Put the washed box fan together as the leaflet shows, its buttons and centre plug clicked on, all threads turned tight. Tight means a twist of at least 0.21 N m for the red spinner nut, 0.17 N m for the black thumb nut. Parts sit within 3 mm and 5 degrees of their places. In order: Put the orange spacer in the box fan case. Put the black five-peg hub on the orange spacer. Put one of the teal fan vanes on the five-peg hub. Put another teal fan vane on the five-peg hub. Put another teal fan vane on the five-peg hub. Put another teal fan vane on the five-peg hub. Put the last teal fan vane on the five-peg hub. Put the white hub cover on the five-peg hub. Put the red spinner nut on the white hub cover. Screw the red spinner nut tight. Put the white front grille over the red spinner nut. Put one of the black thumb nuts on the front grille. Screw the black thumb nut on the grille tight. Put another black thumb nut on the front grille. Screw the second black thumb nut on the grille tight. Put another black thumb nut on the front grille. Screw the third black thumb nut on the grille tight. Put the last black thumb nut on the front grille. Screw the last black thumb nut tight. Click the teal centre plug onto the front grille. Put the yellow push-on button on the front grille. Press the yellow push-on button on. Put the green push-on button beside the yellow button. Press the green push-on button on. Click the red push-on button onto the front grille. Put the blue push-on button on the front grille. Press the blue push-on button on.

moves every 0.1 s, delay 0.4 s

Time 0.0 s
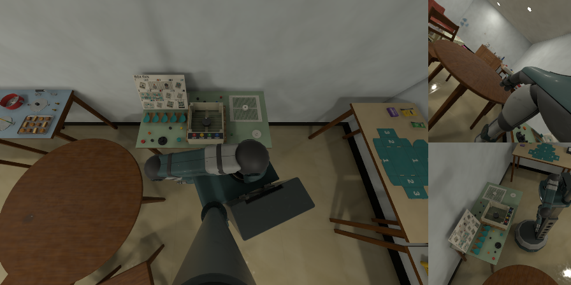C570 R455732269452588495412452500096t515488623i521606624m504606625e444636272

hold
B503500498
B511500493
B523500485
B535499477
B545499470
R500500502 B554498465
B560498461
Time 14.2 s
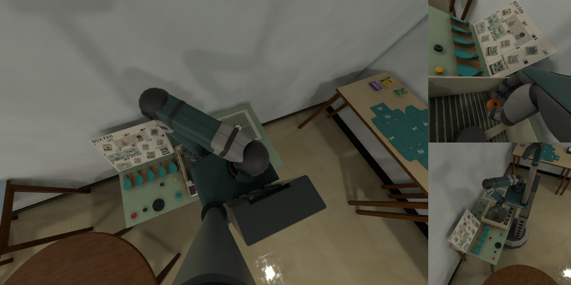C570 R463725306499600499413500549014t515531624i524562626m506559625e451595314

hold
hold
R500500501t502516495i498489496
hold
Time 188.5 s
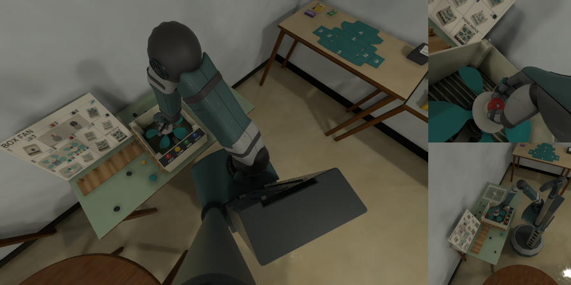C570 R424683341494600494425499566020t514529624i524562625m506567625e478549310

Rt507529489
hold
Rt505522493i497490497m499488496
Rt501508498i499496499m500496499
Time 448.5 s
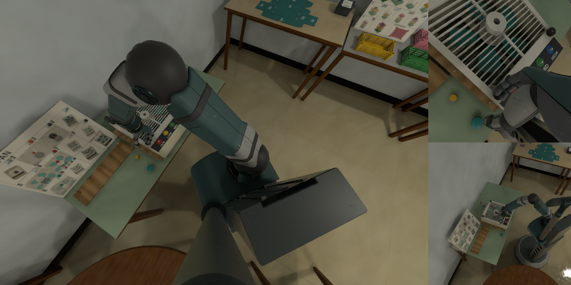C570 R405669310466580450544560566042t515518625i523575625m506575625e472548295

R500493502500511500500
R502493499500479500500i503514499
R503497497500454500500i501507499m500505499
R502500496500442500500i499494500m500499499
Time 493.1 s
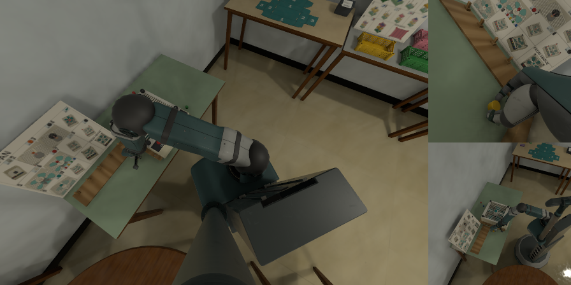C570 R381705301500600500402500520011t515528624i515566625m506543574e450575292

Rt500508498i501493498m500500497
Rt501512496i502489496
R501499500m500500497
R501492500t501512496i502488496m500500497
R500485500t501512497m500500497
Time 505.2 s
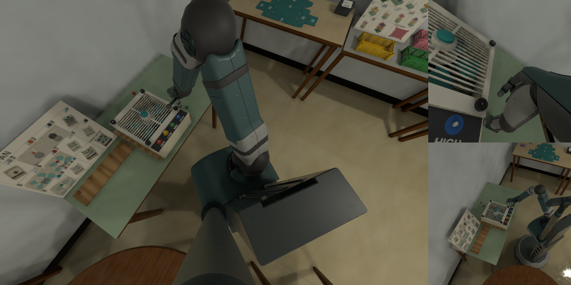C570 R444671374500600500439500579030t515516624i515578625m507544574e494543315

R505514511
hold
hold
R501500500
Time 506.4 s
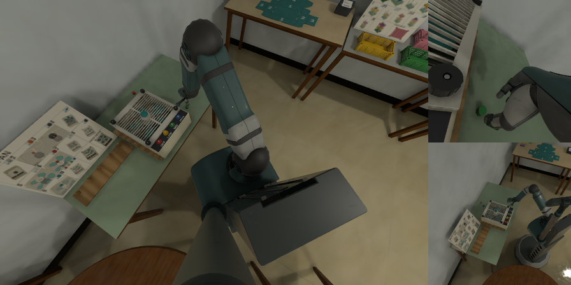C570 R449695391500600500447500585023t515521624i515573625m507544574e489562335

Rt500501500i499500500m500500501
hold
Rt499503500i499498500
Rt500504500i500496500
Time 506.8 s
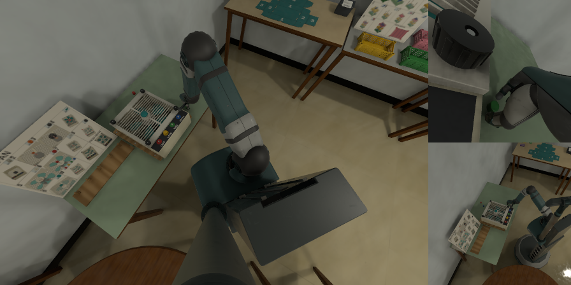C570 R449705391500600500447500585018t516524624i515570625m506544574e486571340

Rt500504500
Rt500504500i500496500
Rt500504500i500496500
Rt500504500i501496500
Rt500501500i500499500m500500499
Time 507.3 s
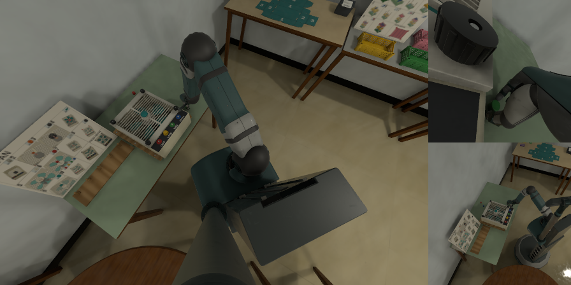C570 R449706392500600500447500585013t515527624i515567625m507544575e486572340

Rt500505498i501494498m500500498
Rt501510497i502489497m500500497
Rt501512496i502488496m500500497
R500499500t501513496m500500497
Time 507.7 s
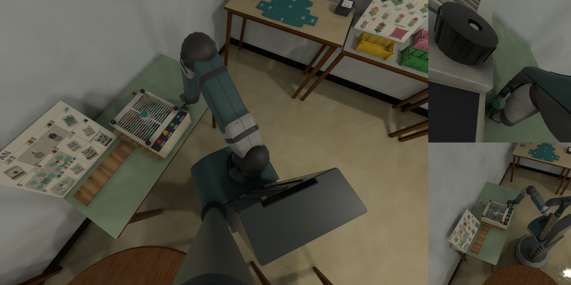C570 R449705392500600500447500585008t515530625i515564626m507544575e486572340

R500492500m500500497
R500485500i501489497m500500497
R501483499m500500497
R500484500
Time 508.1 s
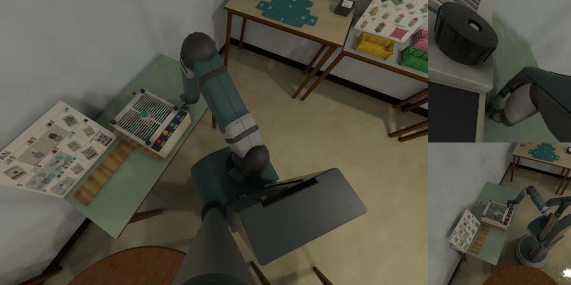C570 R449705392500600500447500585007t515531624i516562625m507544572e486572340

R500490500t502511497i502488496m500500497
hold
Rm500500497
hold
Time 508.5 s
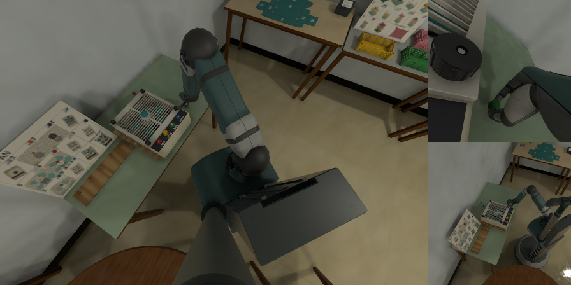C570 R449701391500600500447500585006t515532624i515563625m507544568e487568338

R500498500t501514496i502488496m500501498
R499487496500499500500t501515496i502487496m500501498
R498473491
R496459485500498500500i502486496
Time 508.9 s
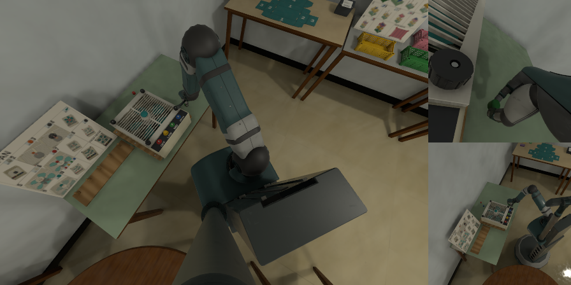C570 R449698391500600500447500585006t516531624i515562625m507544565e487566337

R495451481500497500500
R494447478500496500500
R494450475499496499500
R491460466499494499500
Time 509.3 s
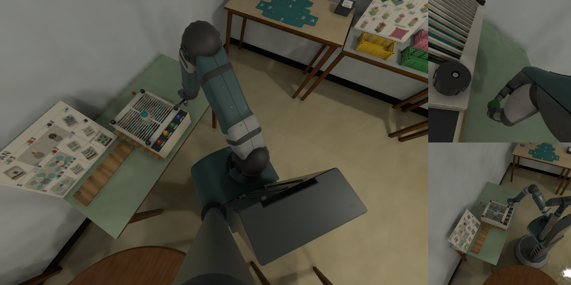C570 R448693390500600500446500584007t516532624i515562625m507545563e489561334

R488473457500492500500
R485489450500490500500
R484501446499489500500
R484509445499489500500
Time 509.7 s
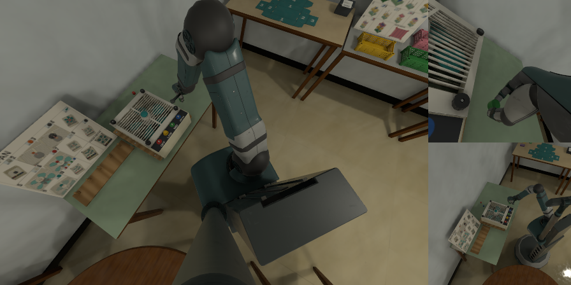C570 R446671381500600500442500581007t516532624i515562625m507545563e494546320

R485512448499489500500
R488515460499491500500
R492516474500494500500
R495511487
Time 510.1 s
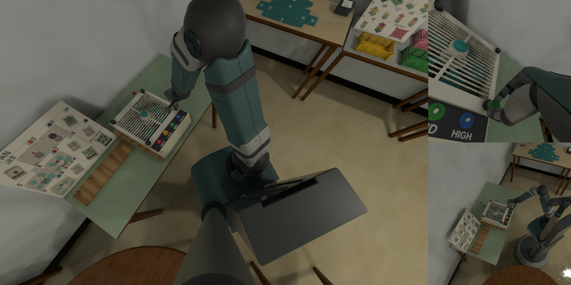C570 R441665361500600501431500573007t516532624i515562625m507545563e496538308

hold
R499500498
hold
hold
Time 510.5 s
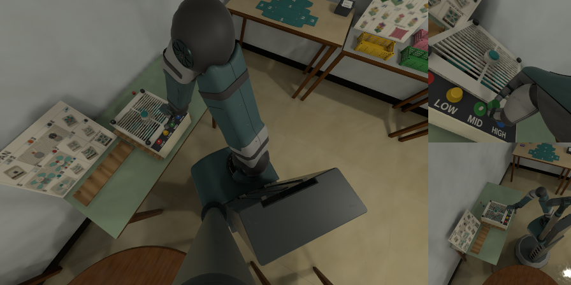C570 R437671345500600501423500563007t516532624i515562625m507545563e492539305

R500500499500500500500
R500502499
R500505500
R500507500
R500506500
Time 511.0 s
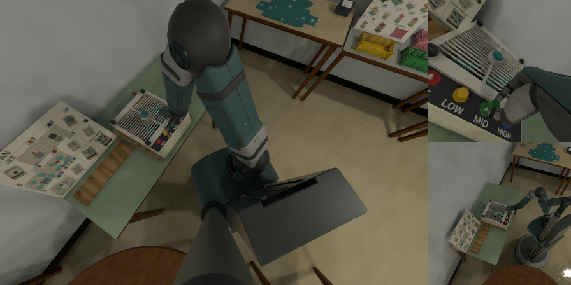C570 R437672343500600500422500563007t516532624i515562625m507545563e491540305

R500505500
R500505500
R500505500
R500505500
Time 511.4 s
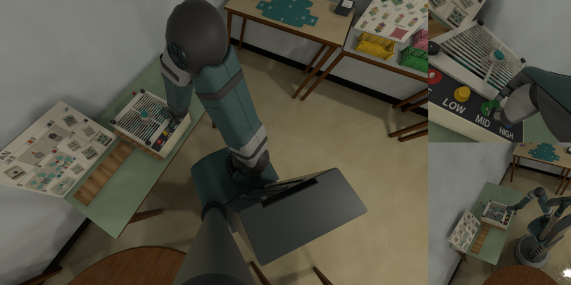C570 R437674343500600500422500563007t516532624i515562625m507545563e489541305

R500503500
hold
R500500500
hold
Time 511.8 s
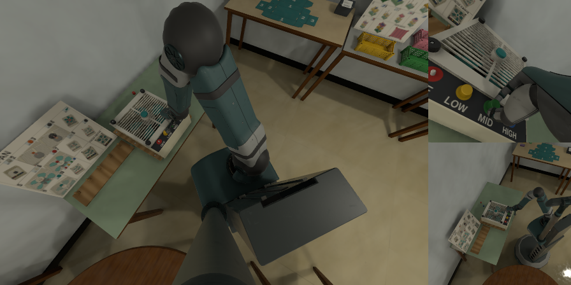C570 R437676343500600500422500563007t516532624i515562625m507545563e488542307

hold
Rt501511496i502488496
Rt501504499i501496499
Rt500499500i500501500
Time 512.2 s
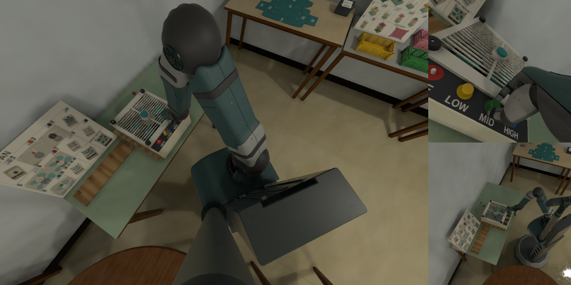C570 R436677343500600500422500563007t516532624i515562625m507545563e487542307

Rt500497500i500503500
Rt500496500i500505500
Rt500495500i500506500m500500502
Rm500498507
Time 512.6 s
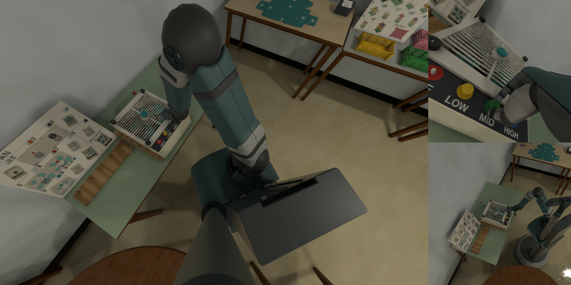C570 R436677343500600500422500563007t516531624i515562625m507545563e487542307

Rt500498500i499506500m500498508
Rm499499508
R499494500i499506501m499500502
R499489500t500495500i499512501m500500502
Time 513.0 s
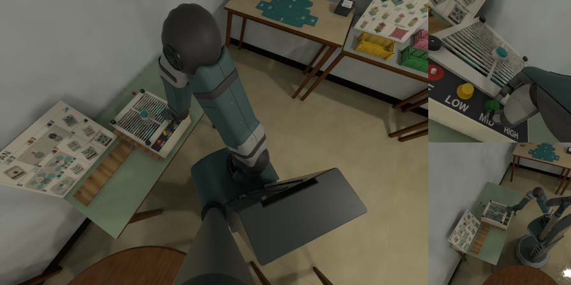C570 R436677343500600500422500563013t515527624i516565625m507545563e487542307

R500491500t500490500i500511500m500500502
R501496500i500506500
Rm500501502
hold
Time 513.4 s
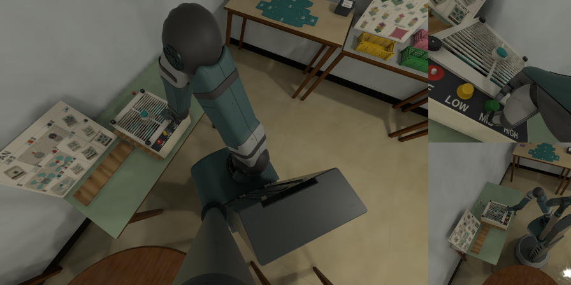C570 R436676343500600500422500563016t515525624i515569625m506543572e488542307

hold
R501500499t500506500i500495500
R507500493
R514499487i500495500
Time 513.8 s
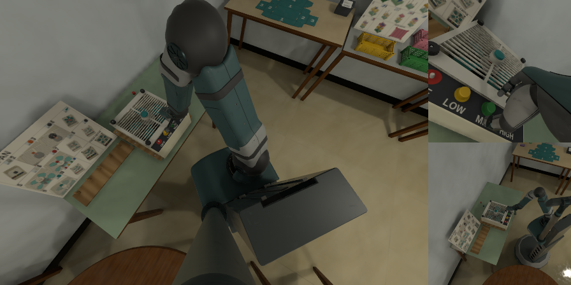C570 R436673343500600500422500563030t515516624i515579625m506543574e490540305

R512498489500500500500t500504500i500495500
R505499496i501495499
R500503500i500497500
R499507500t500504499i501495499m500500499
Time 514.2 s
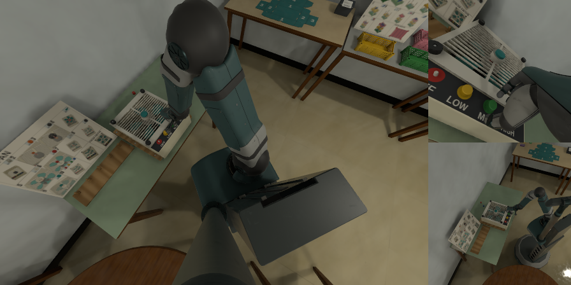C570 R438673341500600500422500563024t515520624i515575625m506544574e490540305

R500508500t500501500i499500500m500499500
R501509499t500505499i500497499m500500499
R502512499t500509499i501492499m500500497
R502514499t500511498i501490499m500500497
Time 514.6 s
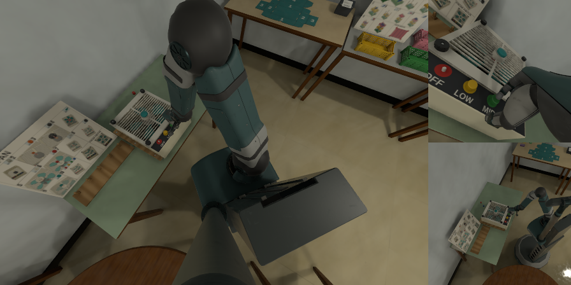C570 R441674339500600500422500563019t515523624i515570625m506544574e491539304

R503516498t500496501i500503502m500500501
R504519497i499505502
R505519497i499507503
Ri500508503
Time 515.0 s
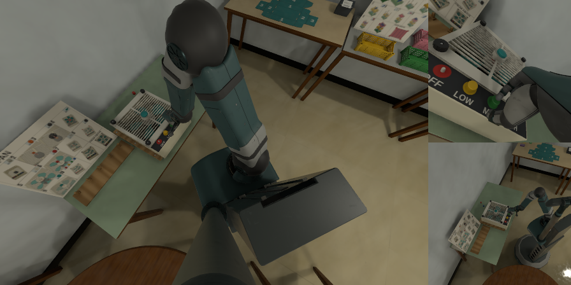C570 R439675340498600501422497563010t516530623i516566624m506544572e489540305

Ri500508503
Ri500510504
R504518498
R504511498i500511504
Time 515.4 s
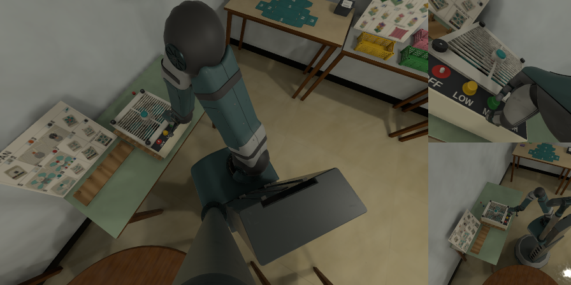C570 R438675341496600503422495563014t515525624i515565623m507543574e488541306

R503503499t500502500i500508502
R497500504i500504501
R490498509t500501500i499502500
R488500510
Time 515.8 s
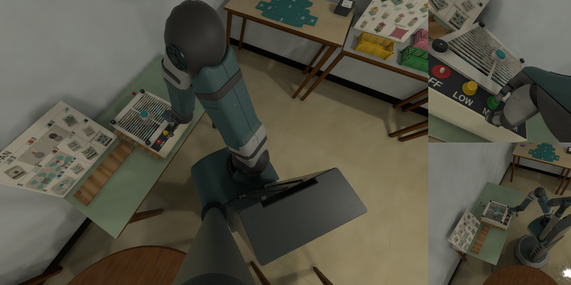C570 R439675340496600503422495563016t515524625i515567625m507544574e488541306

R491504507i500498500
R496508504i500497499
R499509502
R500507500
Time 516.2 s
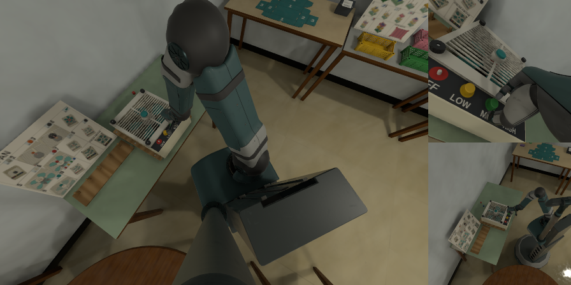C570 R438673341499600500422499563016t516526625i515571626m507544574e490540304

hold
hold
Rt499505500i500496501
hold
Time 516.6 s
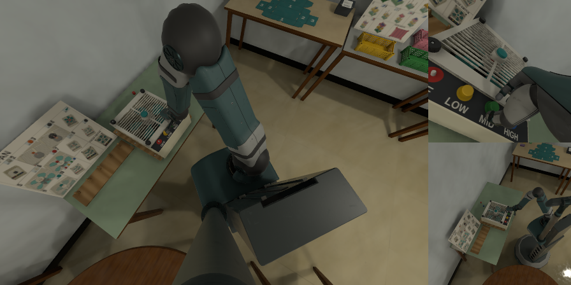C570 R436676343500600500422500563015t516526625i515568625m507544574e487542307

Rt500505500i500496500
Rt500500499i501492500
Rt500500499
Ri501492499
Ri501489499
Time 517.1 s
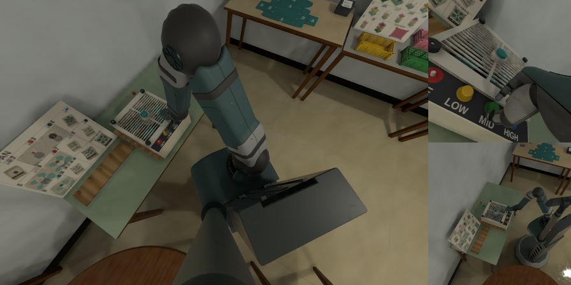C570 R435676343499600500422499563012t515528625i515567626m507544574e487542307

Rt501500500i501490499
R502504499t501500500i501490499
Rt500502500i501493498
Rt500506499i502490497m500500499
